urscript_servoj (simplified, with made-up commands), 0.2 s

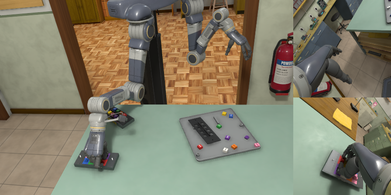R joints 79 30 -9 79 11 -72 -10, 268 -695 16, 0 0 -100, 50 -87 0, 10, tips 18 29 106, 17 65 108, 6 44 71, -10 41 62, -22 39 56. L joints -23 12 26 138 -3 -111 -6, 371 200 138, 0 0 -100, -100 0 0, 96, tips 15 12 123, 21 -106 124, 4 -106 125, -13 -107 122, -28 -104 102. Torso joints 558. Base. Camera 940 -1014 775, -62 56 -55, 72 68 -12
right: servoj([1.3832, 0.5294, -0.1518, 1.3739, 0.1942, -1.2615, -0.1786])
right: rq_move(229)
right: set_thumb([0.018, 0.029, 0.106])
right: set_index([0.017, 0.065, 0.108])
right: set_middle([0.006, 0.044, 0.071])
right: set_ring([-0.010, 0.041, 0.062])
right: set_little([-0.022, 0.039, 0.056])
left: servoj([-0.4008, 0.2028, 0.4590, 2.4035, -0.0461, -1.9400, -0.1112])
left: rq_move(0)
left: set_thumb([0.015, 0.012, 0.123])
left: set_index([0.021, -0.106, 0.124])
left: set_middle([0.004, -0.106, 0.125])
left: set_ring([-0.013, -0.107, 0.122])
left: set_little([-0.028, -0.104, 0.102])
set_torso([0.558])
set_base([0.000, 0.000, 0.0000])

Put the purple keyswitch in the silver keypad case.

right: set_middle([0.007, 0.044, 0.074])
right: set_ring([-0.010, 0.040, 0.066])
right: set_little([-0.021, 0.039, 0.059])
set_base([0.000, 0.000, -0.0001])
